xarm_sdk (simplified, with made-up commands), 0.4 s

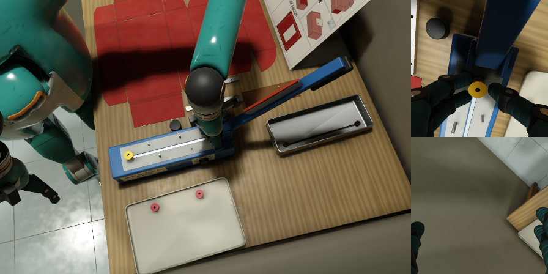R 391 -91 285, 20 -43 -88, -27 84 -48, 126, tips 0 -75 146, 12 74 147, -12 74 147. L 406 315 97, 1 0 -100, 98 -21 1, 18, tips 0 19 145, 12 -17 146, -12 -16 146. Base. Camera 643 172 829, -30 17 -94, 58 81 -5
right.set_servo_cartesian([391.4, -90.6, 284.7, -151.5, 3.0, -160.3])
right.set_gripper_position(850)
right.move_thumb(0.0, -74.9, 145.6)
right.move_index(11.5, 73.6, 146.7)
right.move_middle(-11.5, 73.6, 146.7)
left.set_servo_cartesian([406.4, 315.1, 97.4, 179.3, -0.2, 77.9])
left.set_gripper_position(123)
left.move_thumb(0.0, 18.7, 145.1)
left.move_index(11.5, -17.0, 145.9)
left.move_middle(-11.5, -16.5, 146.0)
base.move(0.0, 0.0, 0.0)

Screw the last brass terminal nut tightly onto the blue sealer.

right.set_servo_cartesian([391.4, -90.7, 284.8, -151.5, 3.0, -160.3])
left.set_servo_cartesian([406.5, 316.0, 97.3, 179.2, 0.3, 111.1])
left.set_gripper_position(75)
left.move_thumb(0.0, 14.8, 146.1)
left.move_index(11.5, -13.1, 147.0)
left.move_middle(-11.5, -13.4, 147.0)
base.move(-0.1, 0.0, 0.0)
